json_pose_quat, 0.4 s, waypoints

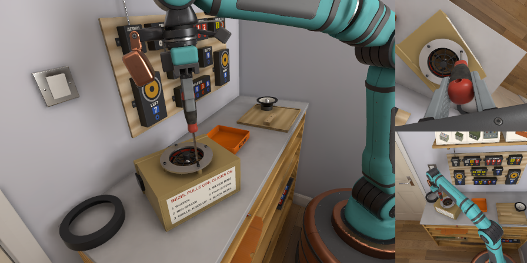R 604 433 1143, 0 0 -100, -57 82 0, 30. Camera 377 824 1301, 43 -78 -46, -90 -43 -10
{"arm": {"position": [0.604, 0.433, 1.143], "rotation": [0.002, 0.297, -0.955, -0.001], "gripper": 0.030}}

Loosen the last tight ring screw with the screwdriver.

{"arm": {"position": [0.603, 0.431, 1.142], "rotation": [0.001, -0.229, -0.973, -0.001], "gripper": 0.021}}
